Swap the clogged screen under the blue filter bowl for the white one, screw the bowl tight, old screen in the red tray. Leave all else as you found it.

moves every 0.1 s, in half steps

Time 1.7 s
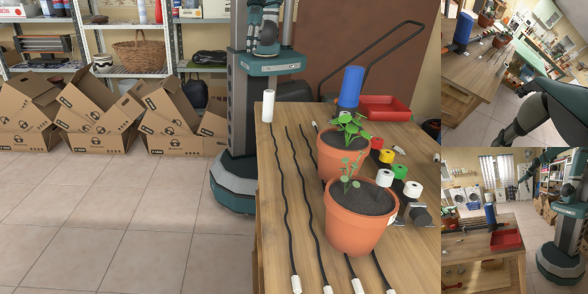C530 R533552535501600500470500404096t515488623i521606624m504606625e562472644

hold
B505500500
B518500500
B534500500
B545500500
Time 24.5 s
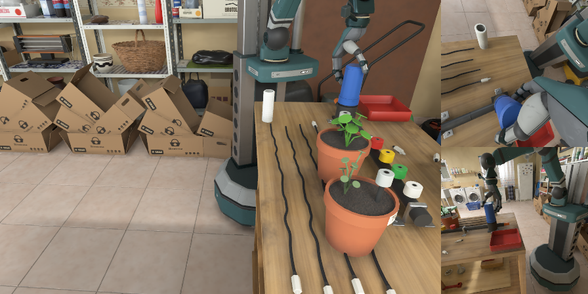C530 R598560466525580445466560573069t515500624i521585625m504584626e576483560

Rt501521500i500488499m500495499
R500500500500496500500t501521500i500487499m500493499
R497500498500476500500i500487499m500492499
R495500496498452499500
R492500494498422499500m501493499
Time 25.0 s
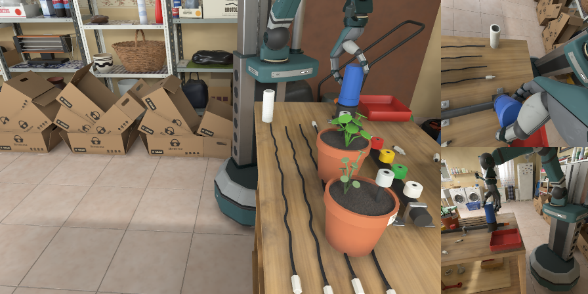C530 R598560466538580454449560562066t516503624i521584625m503584625e576483559

R491500491498400499500
R494502488498390499500
R495500486498386499500
R499500487498386499500
R501502488497388498500
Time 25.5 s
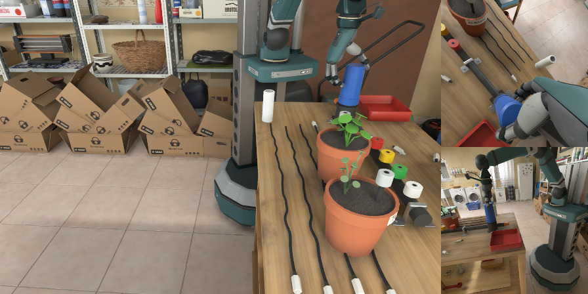C530 R597560465560580505420560497066t516503624i521584625m504584625e574486554

R505500489497388498500t498519499
R507500490498386499500
R510502493498386499500
R512502494498386499500
R512502497500386500500
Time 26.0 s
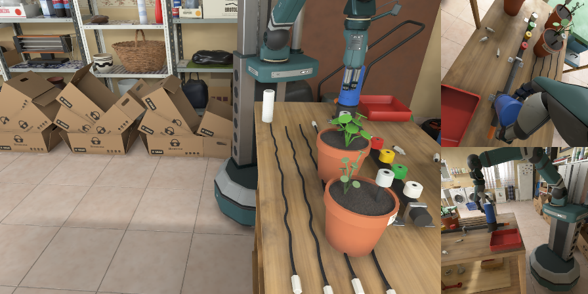C530 R598560464521580556473560424066t516504624i522584625m504584625e575493546

R514502501502388501500
R512502504502388501500
R513502507502386501500
R511502508503386502500
R509502511503388502500
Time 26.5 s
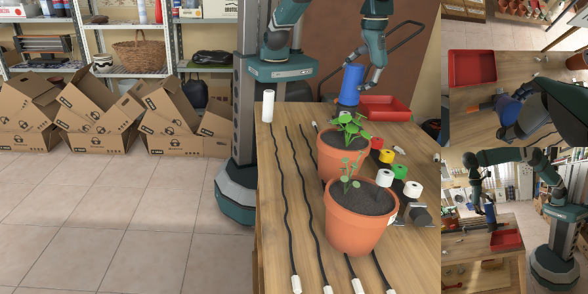C530 R599560464461581544552559439065t515505624i522584625m504584625e579497542

R508502513503388502500
R504502515503386502500
R501502516503386502500
R498502516503388502500
R497502515503386502500
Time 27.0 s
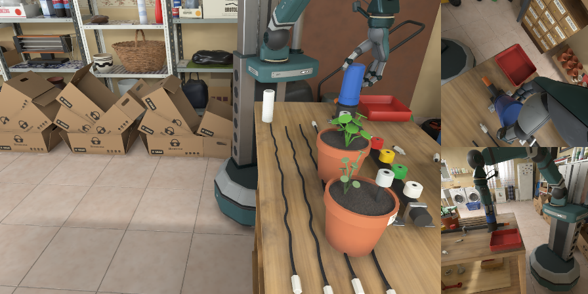C530 R600560465441580486579560515065t514505624i521585625m504585625e582492548

R492502514503388502500
R491502513503388502500
R487502511503388502500
R487502508502386501500
R486500505500390500500
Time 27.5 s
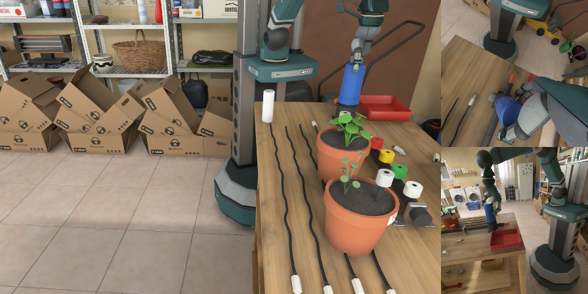C530 R599559466482580443524560576066t513504624i521584625m503585625e580486556

R488500503500412500500
R492500501498436499500
R494500501498466499500
R497500500498488499500
hold
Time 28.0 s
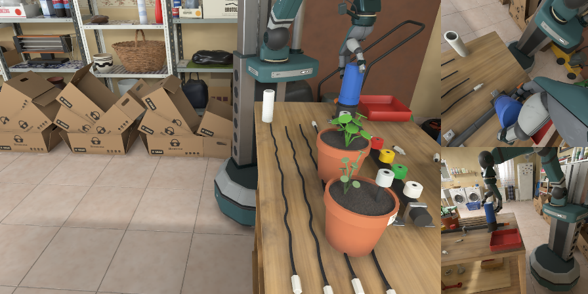C530 R598559466506581441492559580065t513504624i521584625m504584625e578484558

hold
Rt502514500i499490499m501494499
Rt501505500i500497500m500498500
Rt500499500i500501500m500501500
Rt500497500i500503500m500504500
Rt500495500i500505500m500506500
Rt501496500i500509500m500508500
Rt502497500
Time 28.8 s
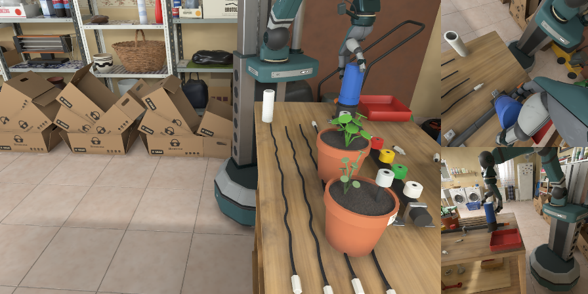C530 R598560466506580441492560580074t513499624i522588625m503588625e577484559

Rt502502501i500504500
R500500500498508499500m501501500
R506500499500548500500
R511500498500590500500
R514502495500608500500
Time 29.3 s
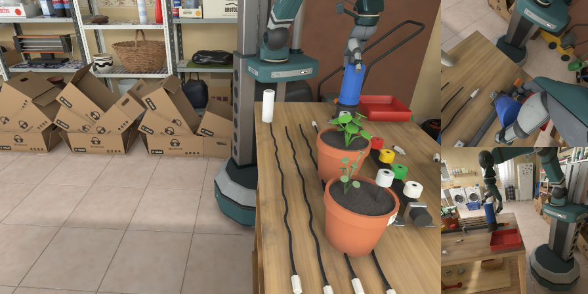C530 R598559466485580442520560577078t515500625i522594625m504593625e579485557

R511500495500612500500
R507500493500612500500
R507500490500612500500
R505502489500614500500
R502500487500614500500
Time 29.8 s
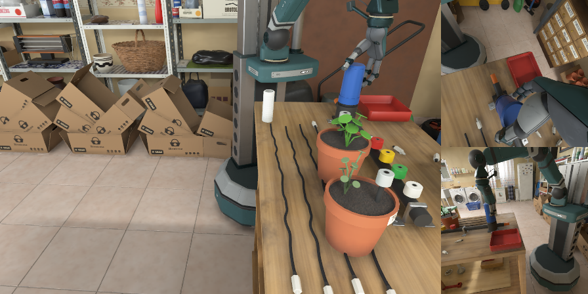C530 R599559466442580485577560521078t515500625i522594625m504593625e582492548

R499500487498612499500
R497500488498612499500
R495500489500612500500
R493502490500612500500
R490500493500612500500
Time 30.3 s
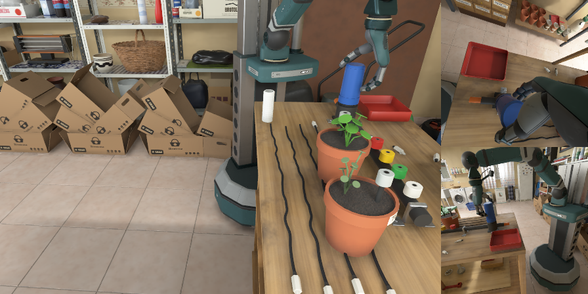C530 R599560464458580543556560443078t515500625i522594625m504593625e580498542

R489498495500612500500
R488500496498614499500
R488500499498612499500
R486498502500612500500
R488500503500612500500
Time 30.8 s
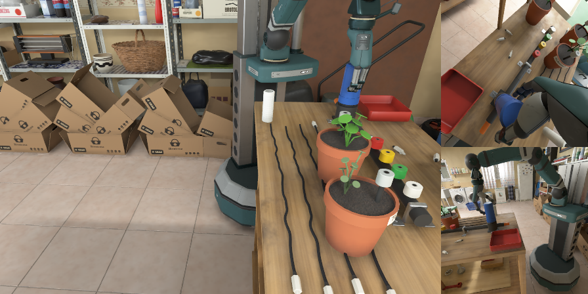C530 R598560465517580558477560424078t515500625i522594625m504593625e576494545

R491500506500612500500
R491500509500612500500
R493500510500614500500
R496500512500612500500
R498500513500612500500
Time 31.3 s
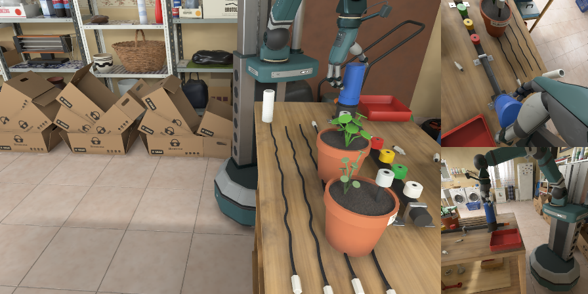C530 R597560465559580513422560483078t515500625i522594625m504593625e573486554

R501500513500612500500
R502500511500614500500
R506500509500614500500t500501500
R509500509500612500500
R507500507500604500500t501502499
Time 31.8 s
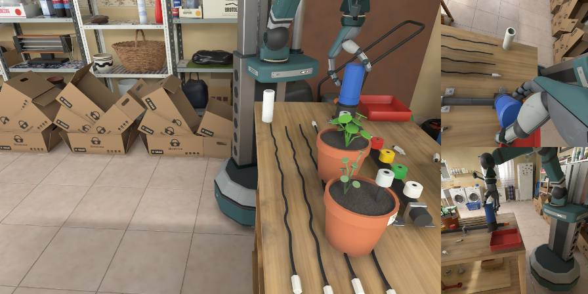C530 R598560466545580459441561553078t515500625i522594625m504593625e575482560

R504500505502566501500
R502500501502524501500
hold
hold
Rt500503501i500495500m500495500
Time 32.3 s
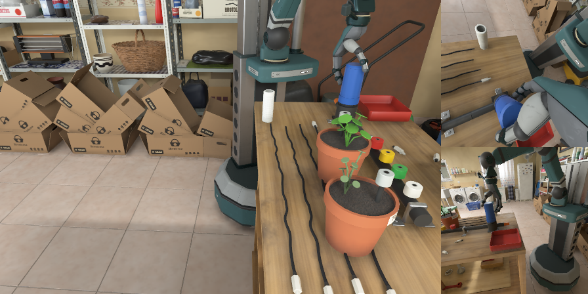C530 R598560466525580445467560573077t515501624i522593625m504593625e576483560

hold
Ri500495500m500495500
Rt500502500i500495500m500495500
R500500500500500500500t500501500i500495500m500495500
Ri500495500m500495500
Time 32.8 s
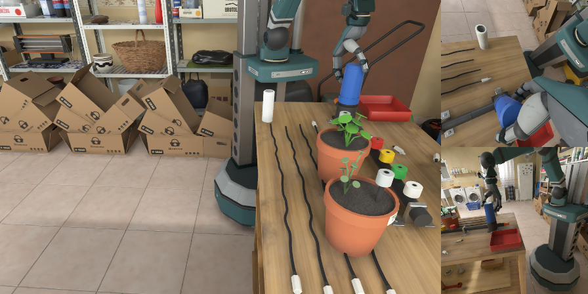C530 R598560466525580445466560573070t515500624i521585625m504584625e576483560

Ri499500500m500495500
Rt500505501i499498500m500499500
Rt501513501i499494500m500498500
Rt501521500i500489499m500495499
R500500500500496500500t501522499i500488499m500493499
R497502500500476500500i500488499
R494502498500452500500
R492500494498422499500t499519500m500493499
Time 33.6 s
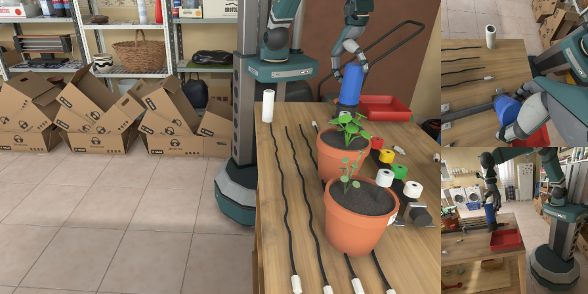C530 R598559466532580449458560568066t516503624i521584625m504584625e576483559

R491500491498398499500
R493500490498388499500
R495502489498386499500
R498502489498386499500t498519499
R501502488498386499500
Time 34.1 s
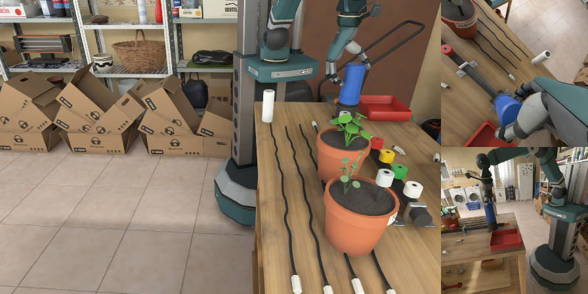C530 R597559465560580498420560505065t517504625i521584625m504584625e574486554

R504502488498386499500
R507502490498386499500t496519499
R509502494498386499500
R511502495498386499500
R511502498500386500500
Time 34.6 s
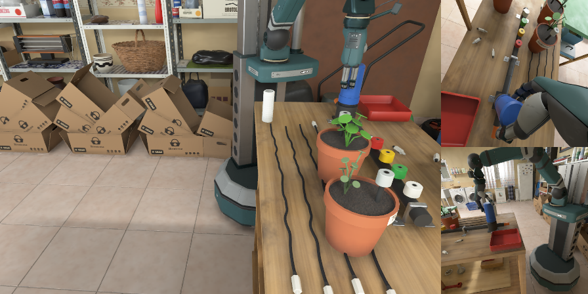C530 R598559464527580553464560428065t516505624i521584625m504585625e575493546

R512502501502386501500
R510502503502386501500
R511502505502386501500
R509502509502386501500
R507502510503386502500
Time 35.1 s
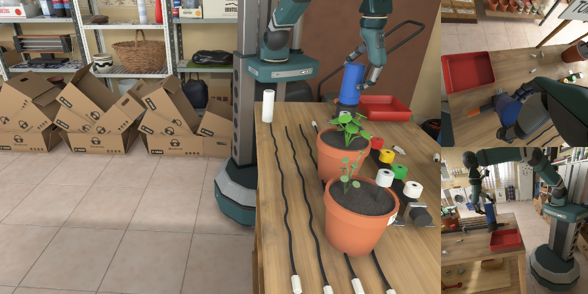C530 R599559464466581548545559433065t515505624i521584625m504585625e579497543

R506502512503386502500
R503502512503386502500
R501502513503386502500
R498502513503386502500
R495502514503386502500
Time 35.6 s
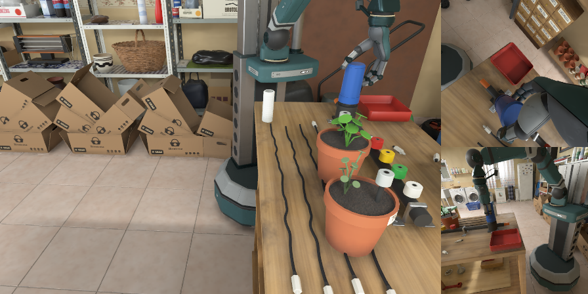C530 R599559465440580493580560507065t514505624i521585625m504585625e582492548

R493502513503386502500t499517500m501491499
R492502511502386501500
R489502509502388501500
R488500506502388501500
R488500503502390501500
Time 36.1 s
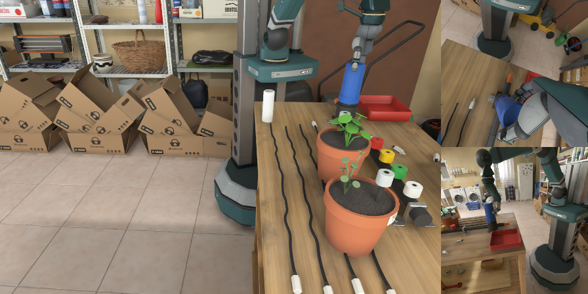C530 R599559466476580445532560573066t513504624i521584625m504585625e579486556

R489500502500410500500
R493500500498436499500
R497500500498466499500t502519499
hold
hold
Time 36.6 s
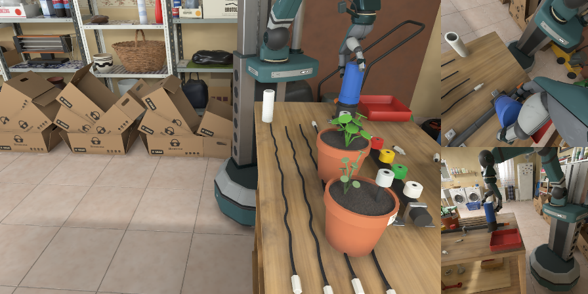C530 R598559466506580441492560580065t514504624i522583625m504584625e577484559

hold
Rt500514500i499492500m501495499
Rt500505500i500497500m500498500
Rt500499500i500501500m500501500
Rt500497500i500503500m500504500
R500500500t500496500i500505500m500506500
Rt501496500i500510500m500508500
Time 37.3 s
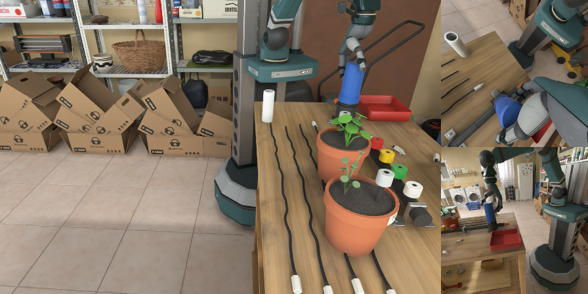C530 R598559466506580440492560580072t514500624i522586625m504587625e577483559

Ri499508500
Rt501501500i499504500
R500500500500508500500t501503500
R506502499500546500500
R511502498500588500500
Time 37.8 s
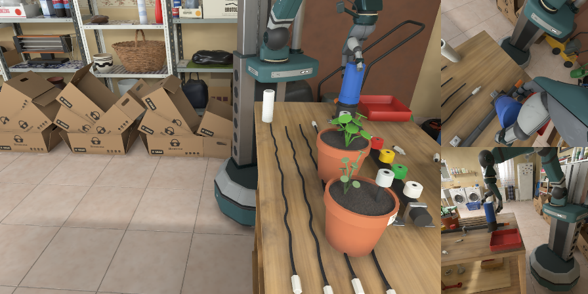C530 R598559466491580441512560579078t515500624i521593625m504593625e578484558

R512502497500608500500
R512500494500612500500
R509500491500614500500
R507500490500614500500
R504500488500612500500
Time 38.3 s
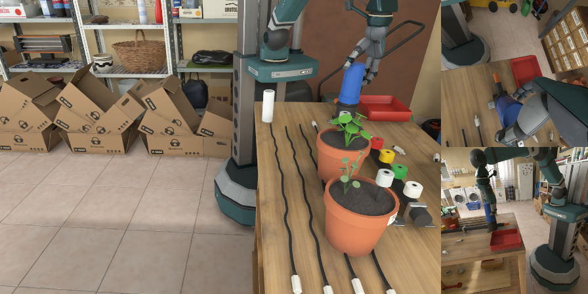C530 R599559466444580479574560529078t515500624i521593625m504593625e582490550

R501500488500612500500
R499502487500614500500
R497502488498612499500
R495500489498612499500
R491498491500612500500
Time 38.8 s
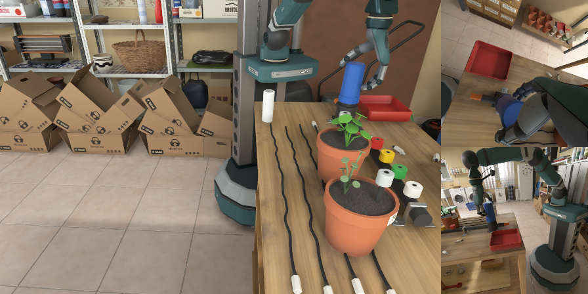C530 R599559465454580539561560449078t515500624i521593625m504593625e581497543

R490500493500612500500
R489502495500612500500
R488500496498614499500
R488500499498612499500
R489498502500612500500
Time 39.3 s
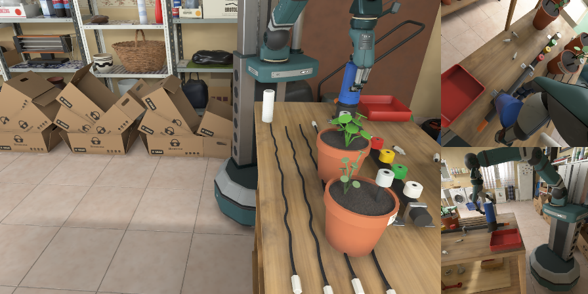C530 R598559464511580559485560422078t515500624i521593625m504593625e577495544

R489498505500612500500
R489500505500612500500
R491500509500612500500
R493500510500614500500
R496498512500614500500
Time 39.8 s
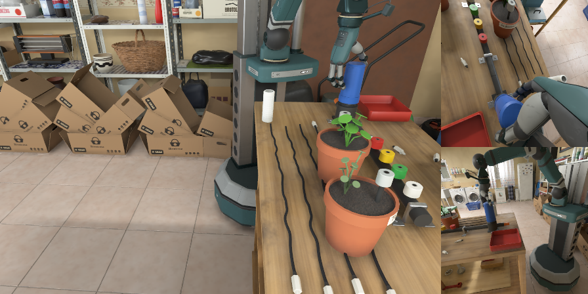C530 R597559465557580519424560475078t515500624i521593625m504593625e574488552

R499500512500612500500
R501500513500612500500
R502500511500612500500
R505500511500612500500
R509500509500612500500t500501501
